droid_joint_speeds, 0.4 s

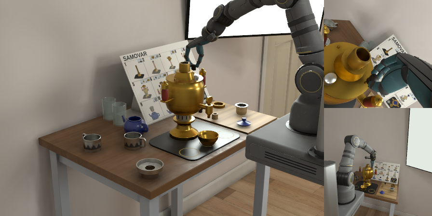R joints -10 16 -22 102 37 32 -47, 551 -29 274, 1 1 -100, 98 19 1, 13, tips 13 27 104, 21 53 105, 5 54 105. Torso joints 566. Base. Camera -526 1292 730, 64 -68 -35, -73 -68 -1

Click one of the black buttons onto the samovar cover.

[0.05, 0.04, 0.05, 0.05, 0.10, -0.09, -0.11, 0.99, 0.000, 0.000, 0.000, 0.000, 0.000, 0.000, 0.000, 0.000, 0.000, 0.000, 0.000, 0.000, 0.000]
